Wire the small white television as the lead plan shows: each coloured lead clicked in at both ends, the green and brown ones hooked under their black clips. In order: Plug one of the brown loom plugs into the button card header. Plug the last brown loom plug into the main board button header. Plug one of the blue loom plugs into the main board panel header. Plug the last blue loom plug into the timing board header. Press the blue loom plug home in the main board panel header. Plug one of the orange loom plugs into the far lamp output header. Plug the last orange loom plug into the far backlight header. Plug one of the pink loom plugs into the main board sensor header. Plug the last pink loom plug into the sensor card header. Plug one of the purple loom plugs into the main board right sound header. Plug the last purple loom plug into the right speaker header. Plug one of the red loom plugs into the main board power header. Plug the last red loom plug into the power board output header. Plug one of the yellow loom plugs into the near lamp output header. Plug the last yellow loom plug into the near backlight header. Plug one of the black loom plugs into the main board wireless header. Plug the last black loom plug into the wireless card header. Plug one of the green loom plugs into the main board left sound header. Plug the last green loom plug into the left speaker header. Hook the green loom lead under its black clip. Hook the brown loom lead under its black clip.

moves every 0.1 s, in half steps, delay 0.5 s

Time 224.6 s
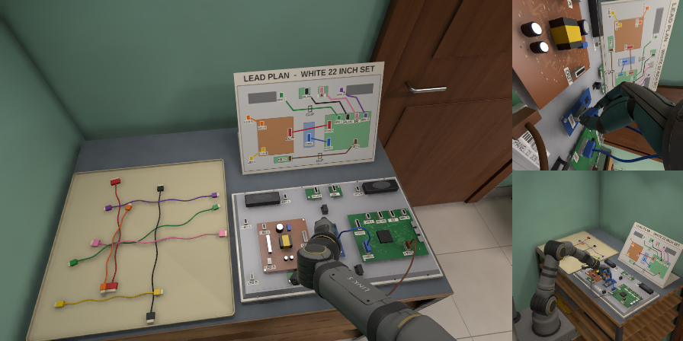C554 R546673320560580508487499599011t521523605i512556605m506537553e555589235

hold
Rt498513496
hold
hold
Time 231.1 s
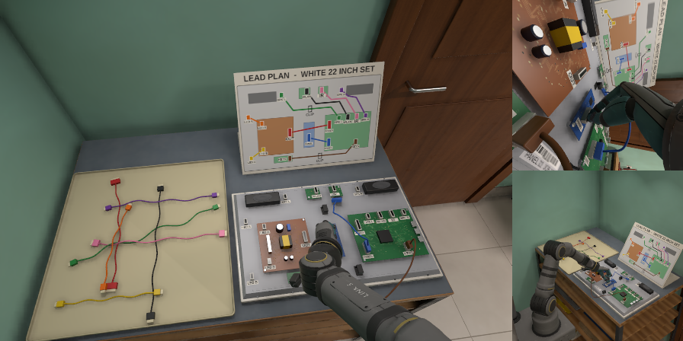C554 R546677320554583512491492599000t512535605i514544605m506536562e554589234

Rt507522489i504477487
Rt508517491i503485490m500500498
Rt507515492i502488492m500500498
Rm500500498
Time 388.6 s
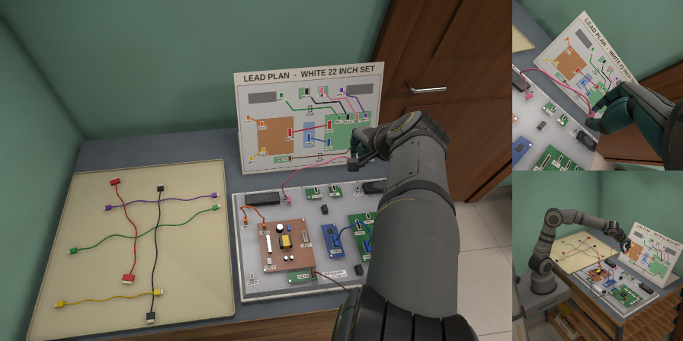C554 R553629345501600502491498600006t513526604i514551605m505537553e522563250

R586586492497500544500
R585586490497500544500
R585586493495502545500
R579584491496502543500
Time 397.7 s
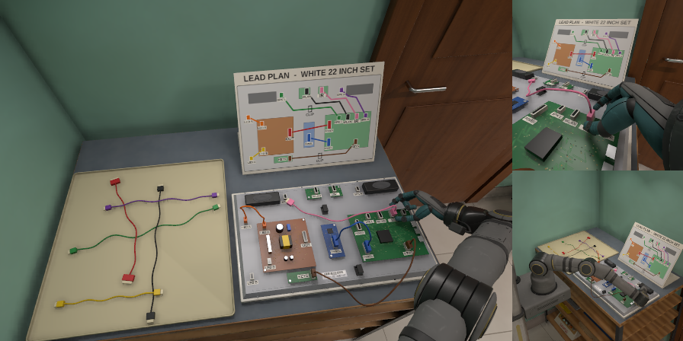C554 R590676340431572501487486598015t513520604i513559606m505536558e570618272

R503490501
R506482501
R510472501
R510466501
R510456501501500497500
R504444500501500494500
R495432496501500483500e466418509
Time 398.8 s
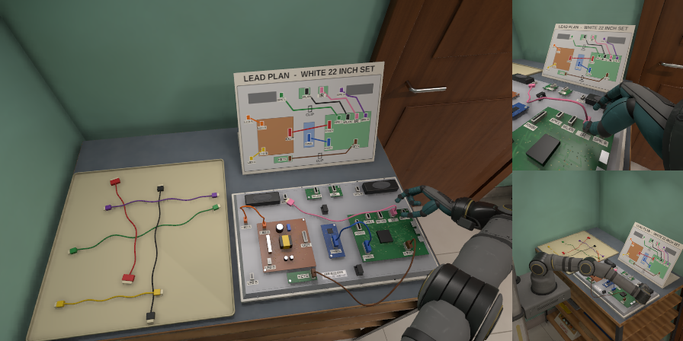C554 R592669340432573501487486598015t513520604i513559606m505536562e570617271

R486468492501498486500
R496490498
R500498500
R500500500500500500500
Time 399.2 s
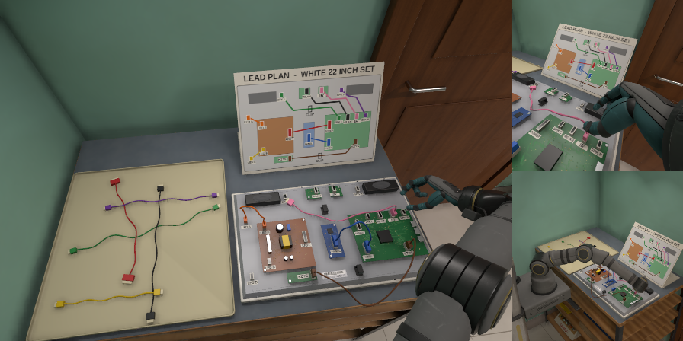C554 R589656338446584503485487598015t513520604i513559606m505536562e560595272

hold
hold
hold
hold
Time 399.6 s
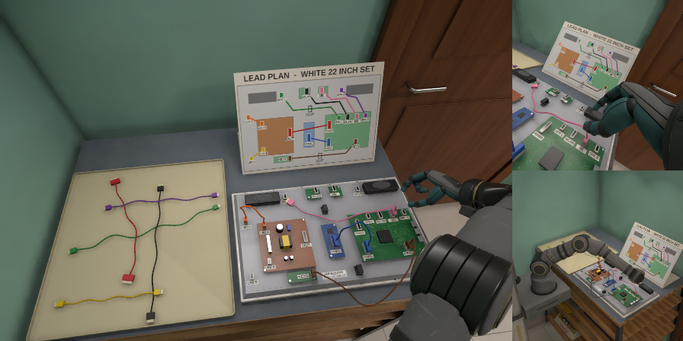C554 R588652337451587503483487598015t513520604i513559606m505536562e556589271

hold
hold
R501456502
R501420502
R500420500
R497452499
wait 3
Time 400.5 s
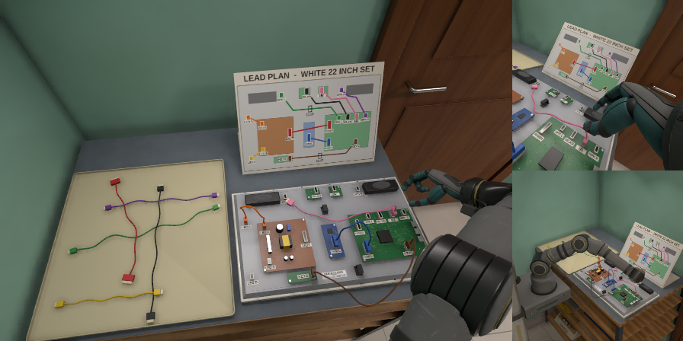C554 R588649338451587503484487598015t513520604i513559606m505536562e556589270

hold
B500503500
B498513500
B496528500
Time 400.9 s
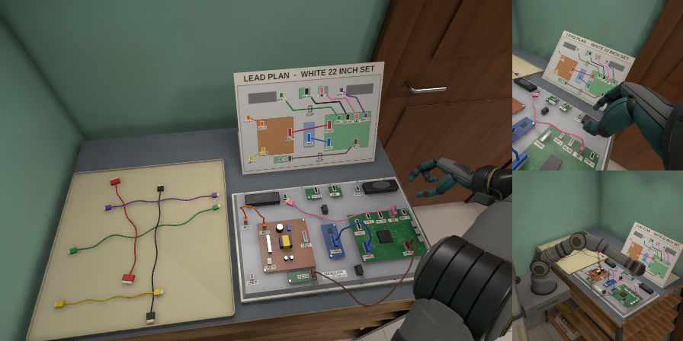C554 R587641337451587503484487598015t513520604i513559606m505536562e555586268

B493542500
B492552500
B491559500
B491562500
R500500500 B490561500
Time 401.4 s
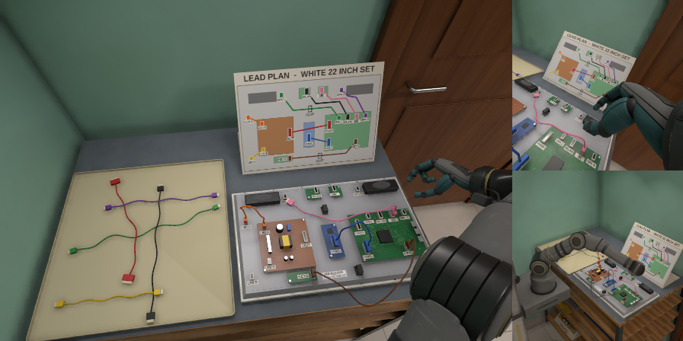C554 R585641337451587503484487598015t513520604i513559606m505536562e553586268

B491555500
B493545500
B495532500
B498517500
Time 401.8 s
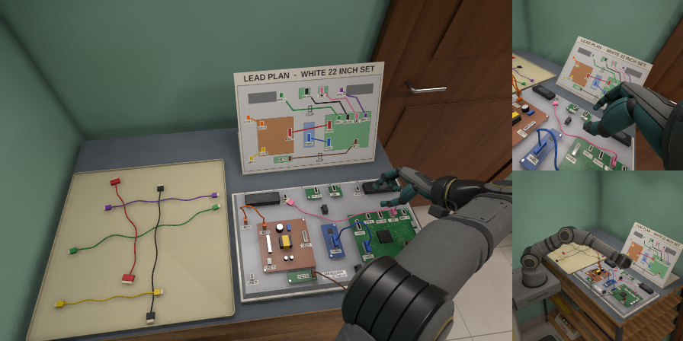C554 R563641331451587503484487598015t513520604i513559606m505536562e533586263

hold
hold
hold
hold
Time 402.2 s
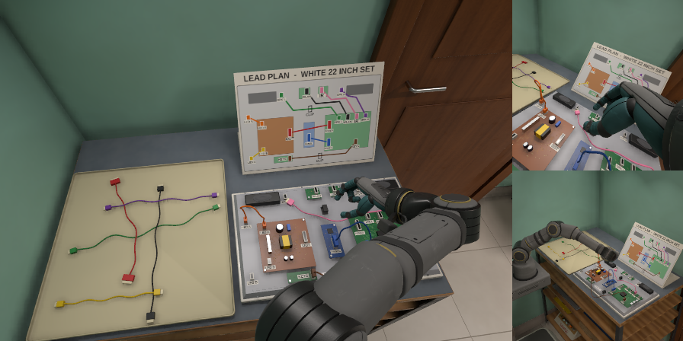C554 R540641324451587503484487598015t513520604i513559606m505536562e508586256

hold
hold
hold
hold
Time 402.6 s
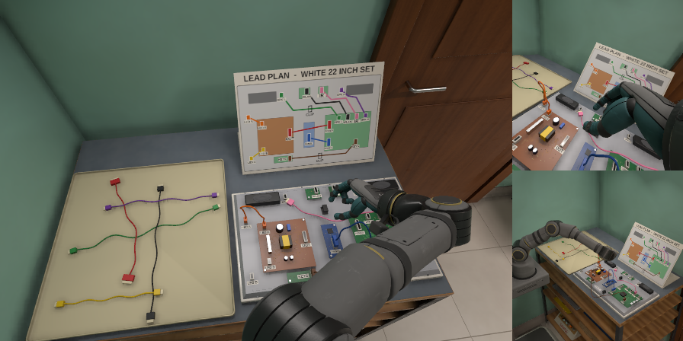C554 R540641324451587503484487598015t513520604i513559606m505536562e507586256

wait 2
R491510512500514507500i500501500
R484522524499528514500
R478532532498538520500
R475534536496542521500
R476534538496542521500
R475534539499544522500
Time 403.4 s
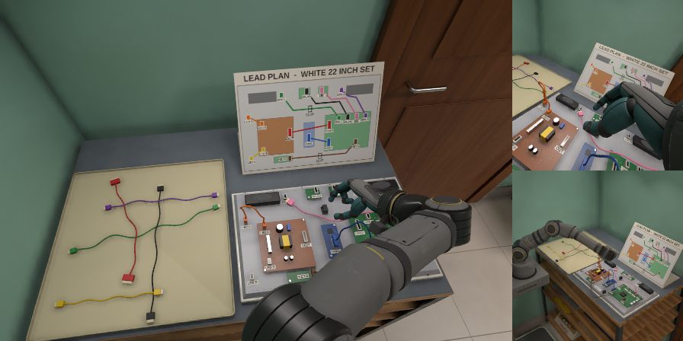C554 R540641325450587504485487598015t513520604i513559606m505536562e507586256

R473538540499544522500
R471540541499544522500
R469544545496542521500
R465548550496542521500
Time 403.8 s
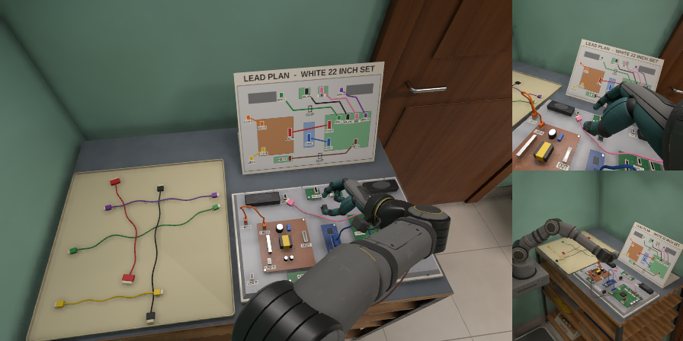C554 R536646330443581513506488599016t513520604i513559606m505536562e505584256

R463554551496542521500
R465560550498542520500
R471574541499538517500
R477588531499530514500
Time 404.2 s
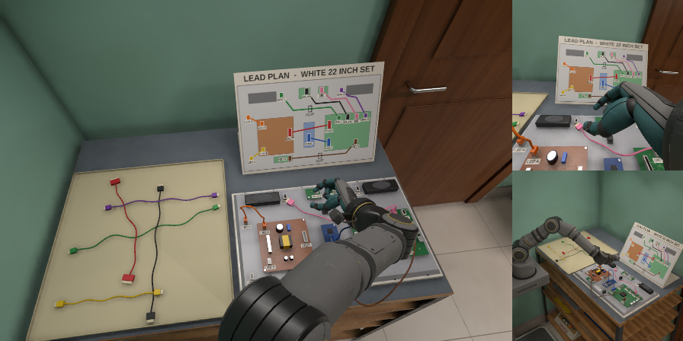C554 R532652337438574528531491595016t513520604i513560606m505536562e501583257

R485588518
R493576511500510504500
R499550506500504500500
hold
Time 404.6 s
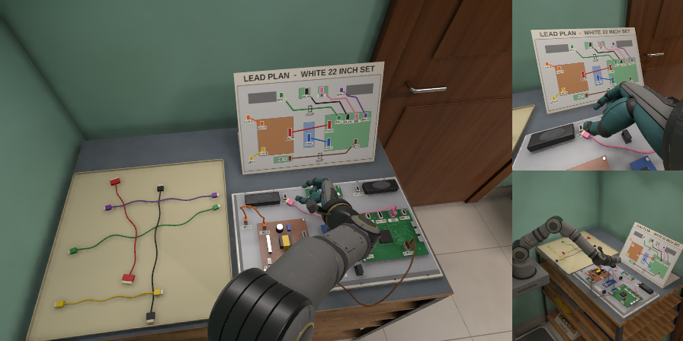C554 R526661346438567541553497585016t513520604i513560606m505536562e499585259

hold
hold
hold
hold
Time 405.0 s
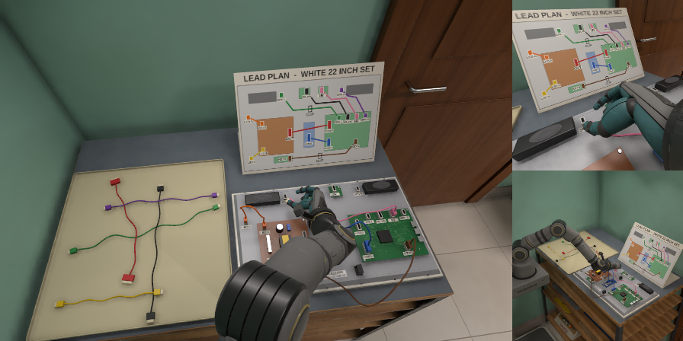C554 R524675350439564548562500578016t513520604i513560606m505536562e499593265

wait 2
R500510500e495510508
R500522500499500503500
R500526500
R498520501
R500514500
R500512500
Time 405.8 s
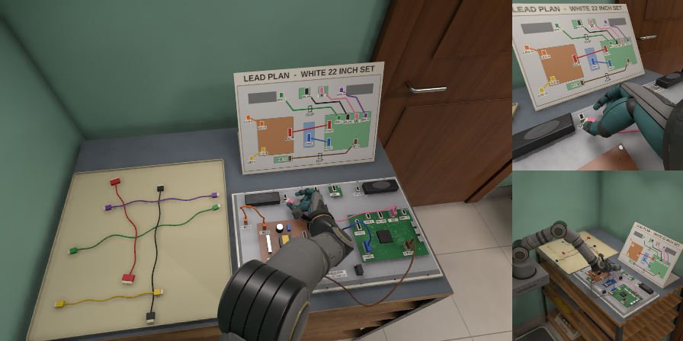C554 R524676350440564548562500578016t513520604i513560606m505536562e499594265

hold
R500504500
hold
hold
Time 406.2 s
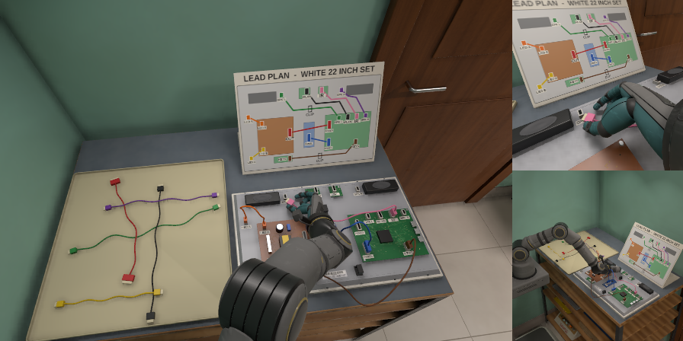C554 R524680350439563548562501578016t513520604i513560606m505536562e500596267

hold
Rt500502500i500496499
Rt500504500i500494500
hold
Rt500504500i500496500
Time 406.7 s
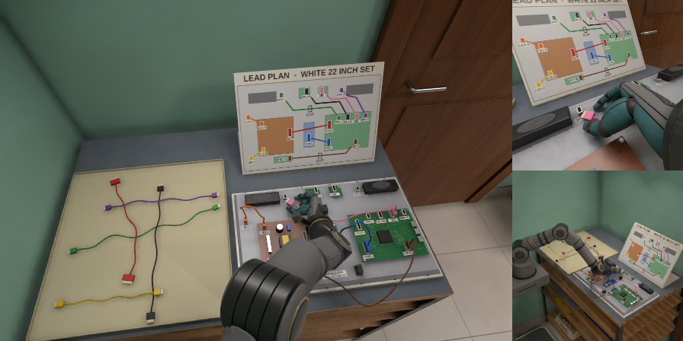C554 R524681350439563548562501578015t513520604i513559606m505536562e500597267

Rt500504500i500494500
Ri500494500
Ri500498500
Rt500503499i500496498
Rt500508498i501492497m500500498
Rt500509497i501490496m500500497
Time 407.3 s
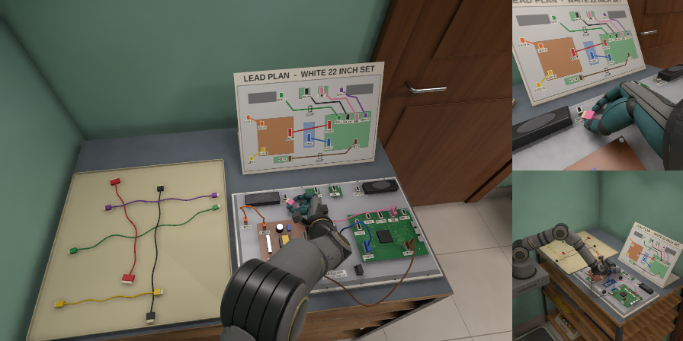C554 R524681350439563548562501578008t513524604i513553606m505536562e500597267

Rt500505498i501495498
Rt500504499i501496499m500500497
Rm500500497
Ri500496499
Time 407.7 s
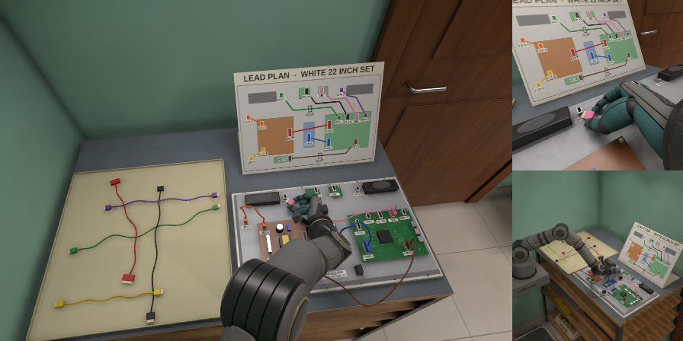C554 R524681350439563548562501578007t513525604i513552605m505536562e500597267

hold
hold
R500490500
R500480500
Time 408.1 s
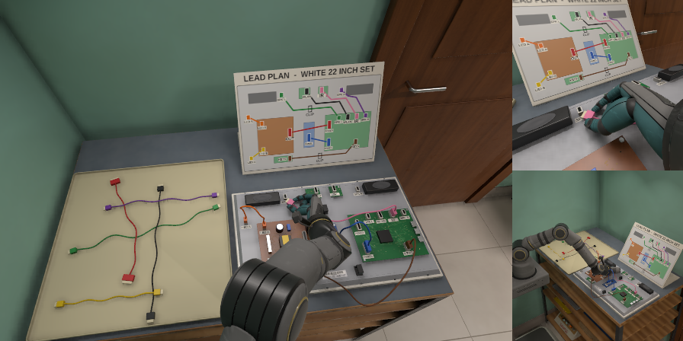C554 R524681350439563548562501578007t513525604i513552605m506536558e500597267

R500464500
R500458500
R500464500
hold
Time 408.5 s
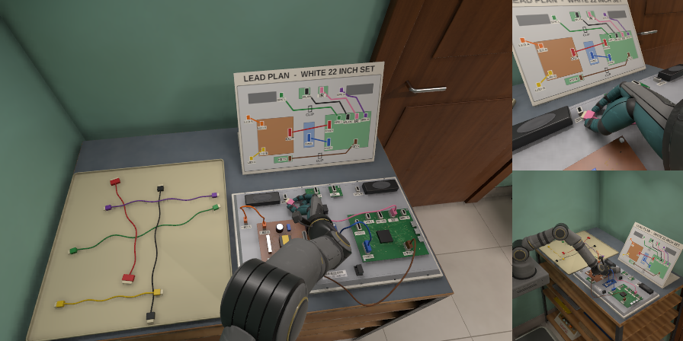C554 R524681350439563548562501578007t513525604i513552605m506536557e500597267

hold
hold
hold
hold
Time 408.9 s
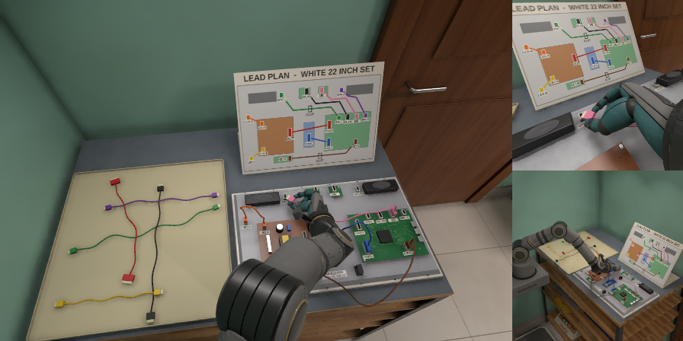C554 R524676350439563548562501578007t513525604i513552605m506536557e499594266

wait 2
R502486503496494486500t500508498i501493498m500501499
R506476506492488472500t500510497i501491497m500500498
R511470510489484460500i502490497m500500497
R515474509487482456500t501510497
R520482514489482455500m500501498
R524486513489482455500
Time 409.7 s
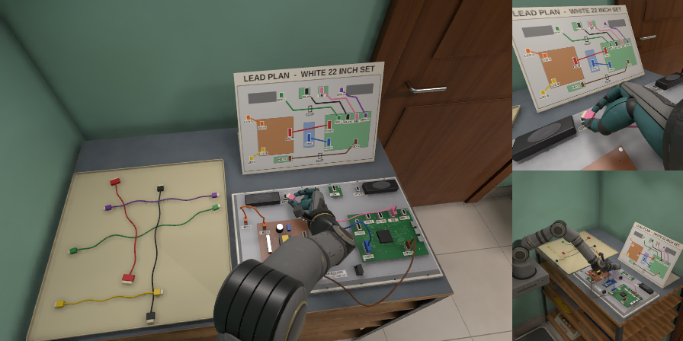C554 R524674350439563548562501578007t513525604i513552605m506536557e499592265

R526490515489482455500
R524492513489482455500
R524492513489484455500
R524492513489484455500
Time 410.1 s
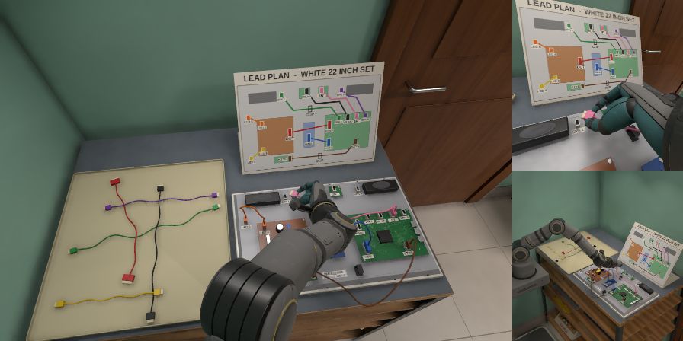C554 R526671351450578538554494584006t513526604i514551605m506537554e495590264

R526492515489482455500
R524494516489482455500
R524494516489482455500m500500499
R523494514489484455500t502510497i501489496
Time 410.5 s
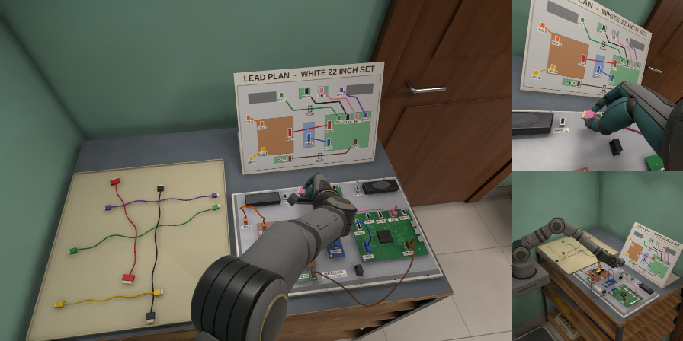C554 R531670353469591528543487589006t513526604i514551605m506538553e493590265

R524494513489484455500t502509498i501490497
R524496513489482455500
R524496513489482455500
R524496513488482453500
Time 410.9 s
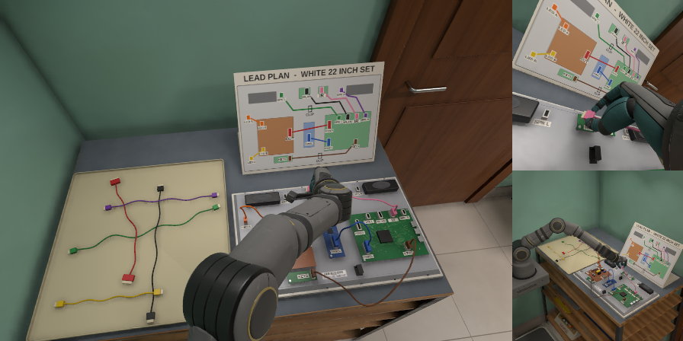C554 R536669355493598519528484595006t513526604i514551605m506538553e490592267

R522496512489484455500t501512496i502488496
R523496511489484455500t500510497i501491497
R522496512489482455500t500511497i501490497
R524496513487482456500t500509497
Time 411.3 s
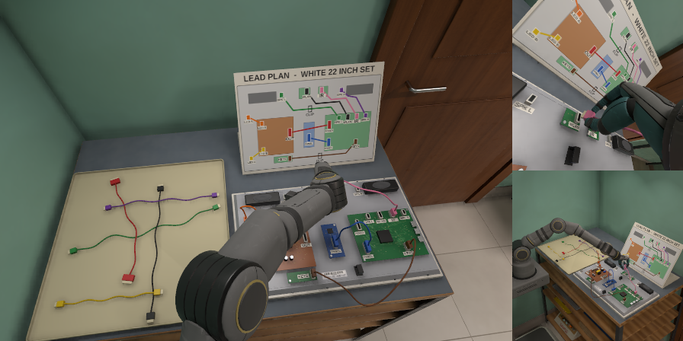C554 R541668357517598513514485598006t514525604i513551605m506538552e487594269

R524498513489482455500
R523502511488484458500e486526511
R519512507491488466500t501511497i502489496e493524511
R513522506494492475500t501510498i502490497e498522508
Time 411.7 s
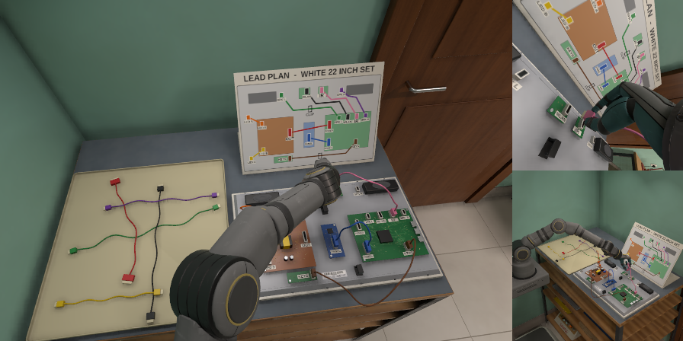C554 R545667358537592509503489599006t514526604i513551605m506538552e485596271

R507530503e507518507
R504530502i501491497e507514503
R502522499e507510503
Re504506502
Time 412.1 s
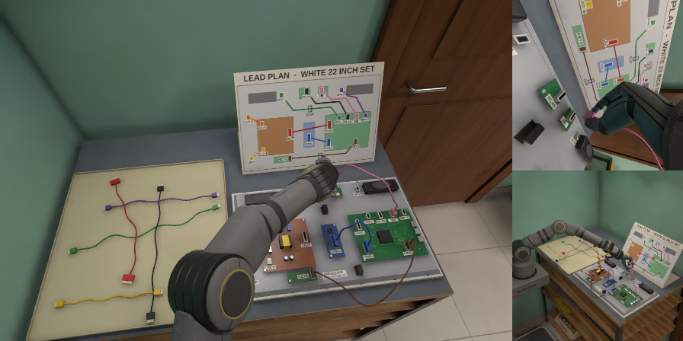C554 R550667360558581508491497600006t513525604i513551605m506538552e483600272

hold
hold
hold
hold
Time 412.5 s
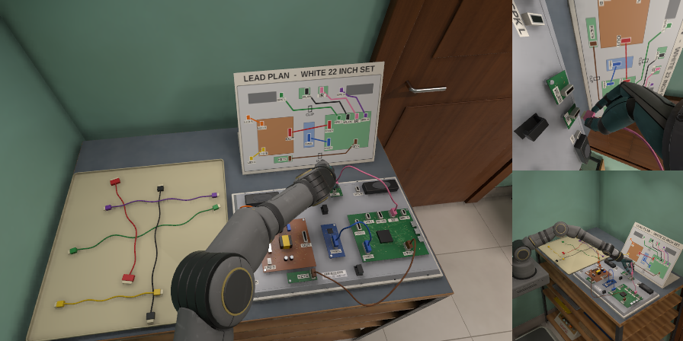C554 R551671361564576508488500599006t513526604i513551605m506538552e483603273

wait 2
R500500500501502502500
R500502500
R500504500501504502500
R502506499501502502500
R500508500
R502508499501502502500
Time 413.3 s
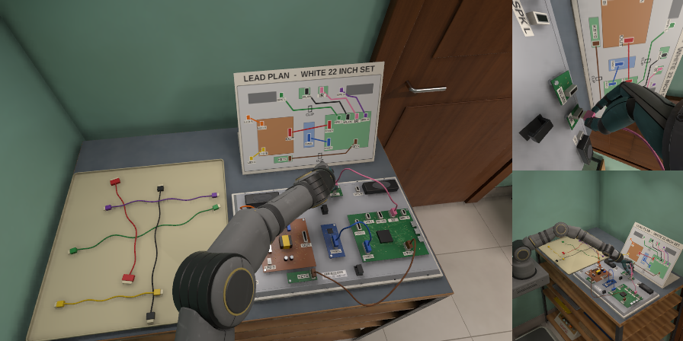C554 R551672361564576508488500599006t513526604i513551605m506538552e484604274

R502506499503502501500
R502506499t500511496i502489496
Rt500513496i502487496
Rt501515495i503485495
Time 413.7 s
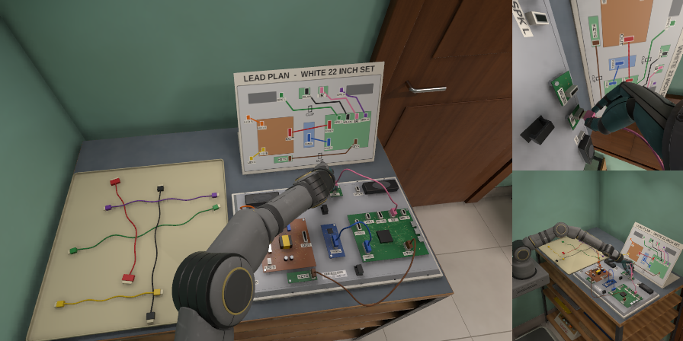C554 R551673361563577507490499599006t513526604i513551605m506538552e484604274

Rt502517494i503482493
Rt503519493i503480492
Rt504521492i504478490
hold
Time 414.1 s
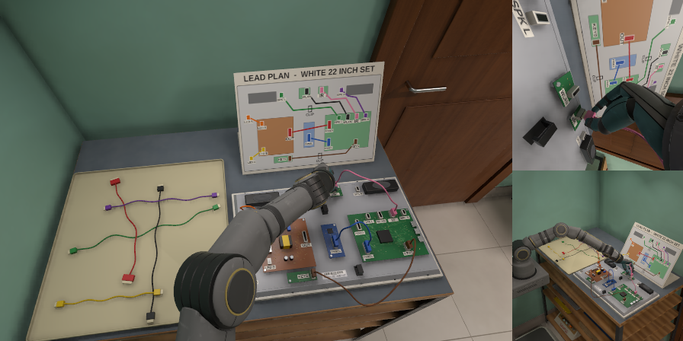C554 R551674361563577508491497600006t513526604i513551605m506538552e484604274

Rt504522491i505476489
R500504500501502502500t503523490
R502506499503502501500
R502510499506502501500
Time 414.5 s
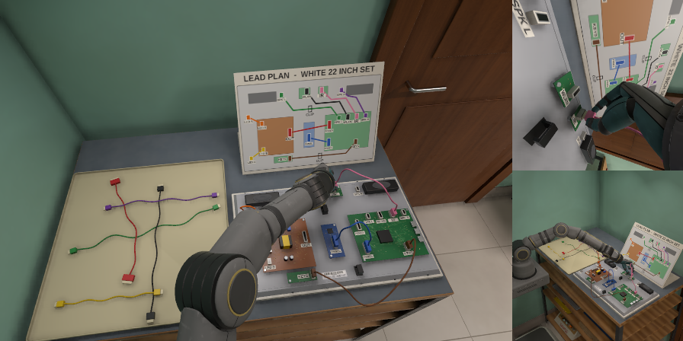C554 R551674361563577508491497600005t512527604i513551605m506538552e484604274

R502510499504502500500
hold
hold
hold
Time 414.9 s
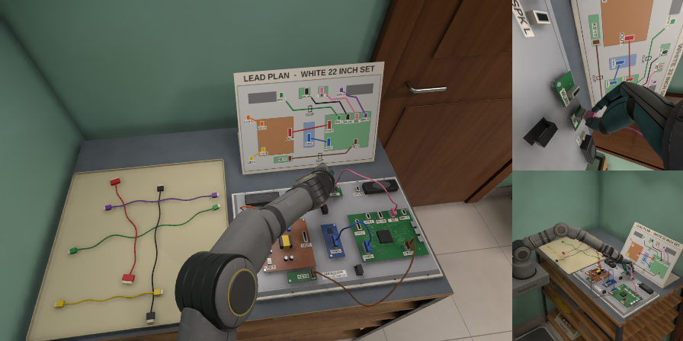C554 R551674361563577508491497600005t512527604i513551605m506538552e484604274

hold
Rt506522491
hold
hold
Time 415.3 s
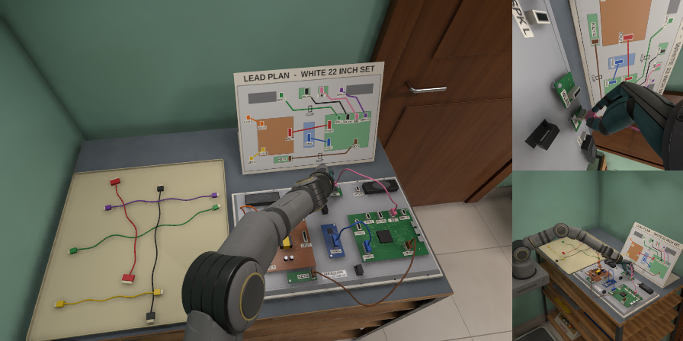C554 R551674361563577509492494600005t511527603i513551605m506538552e487602273

R504514495501500502500
R502512496504500502500
R505512497505502504500
R504508500506502501500
Re538498489
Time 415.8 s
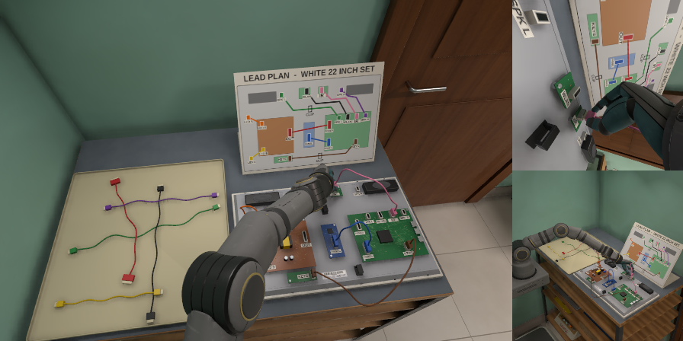C554 R551674361564577509493494600005t512527604i513551605m506538552e487602273

hold
hold
hold
hold
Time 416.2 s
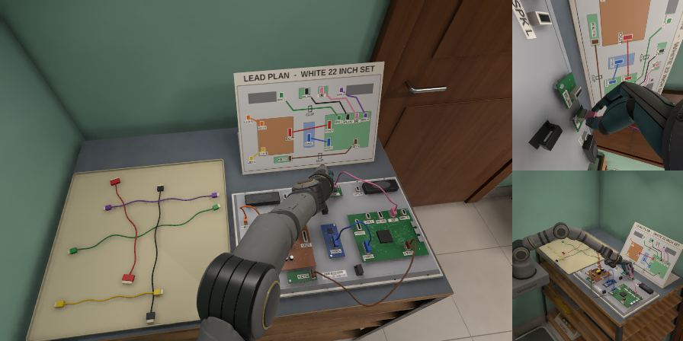C554 R551675360563577511493492599005t512527604i513551605m506538552e493600270

hold
hold
hold
R504510500498500504500t506526489i506474487
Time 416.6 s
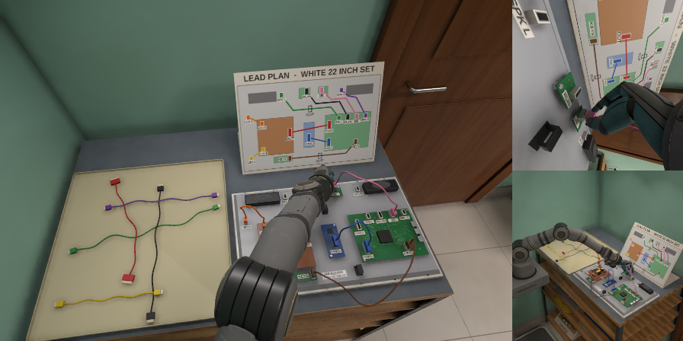C554 R551675360563577512494490599005t512527604i513551605m506538552e498599268

R504510500499500506500t506527488i506473486
R504512500499502506500
R504514500502504503500
R503518498504504502500
R503520498507504503500
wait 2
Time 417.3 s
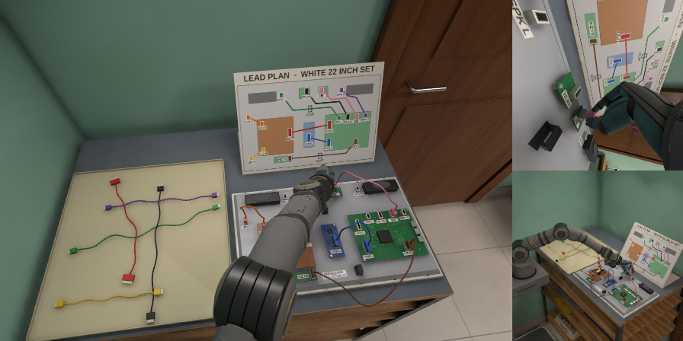C554 R551675360562578511494490599005t512527604i513551605m506538552e497599269

hold
hold
hold
hold
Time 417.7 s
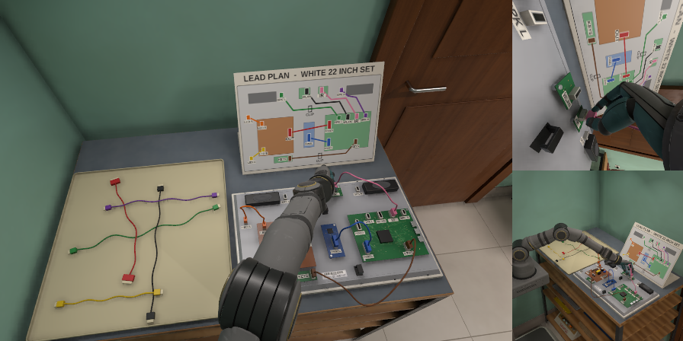C554 R551675360561578512496488599004t512527603i513551605m506538552e499599268

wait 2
R504516500
hold
R504520500498502501500
R503524498503504501500
R505528497506506501500t508527488
R505528497508506502500
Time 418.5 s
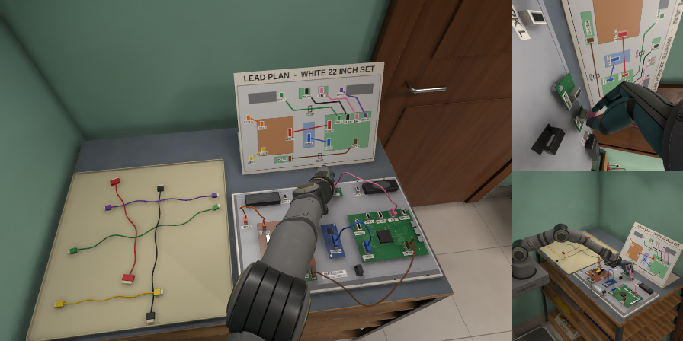C554 R551675360561578513497486599004t511527603i513551605m506538552e501599267

hold
hold
hold
hold
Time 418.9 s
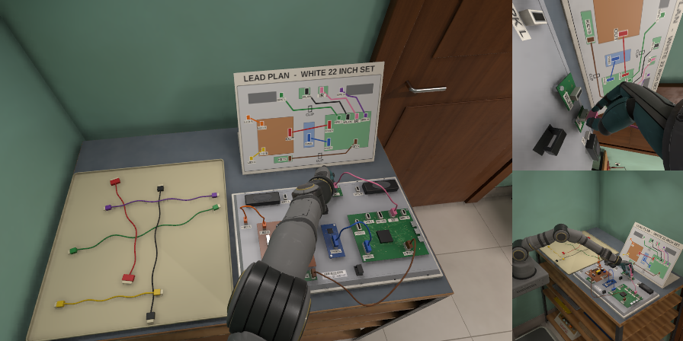C554 R551676360561578513498485599004t511527603i513551605m506538552e501599267

R502506499
R500498500500500500500e507498496
R500498500
hold
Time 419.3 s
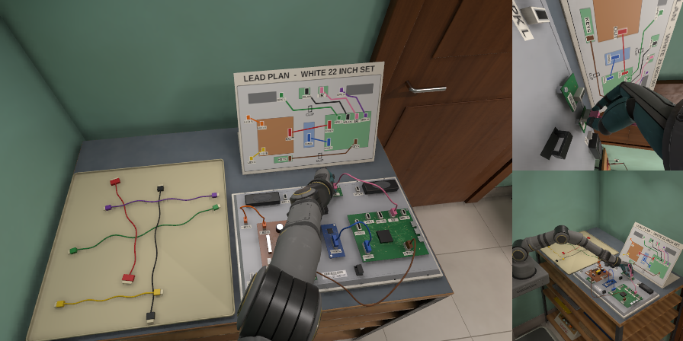C554 R551677360561578515500481598004t511528603i513552605m506538552e504600266

R500500500
hold
hold
Rt506520492i504478491
